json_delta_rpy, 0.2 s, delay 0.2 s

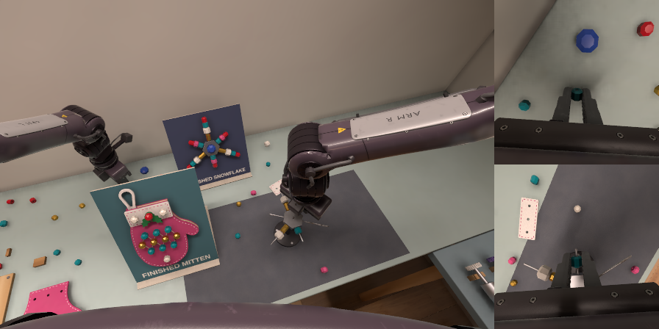R 417 -139 918, 19 -17 -97, -66 -75 0, 15. L 536 423 814, 0 0 -100, -58 -82 1, 15. Base. Head 2 54. Camera 130 4 1509, 58 2 -82, 3 -100 0

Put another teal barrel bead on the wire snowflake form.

{"right": {"position": {"x": -0.8, "y": 1.1, "z": 0.6}, "rotation": {"roll": -0.1, "pitch": 0.0, "yaw": 0.0}, "grip": 0.27}, "left": {"grip": 0.00}}
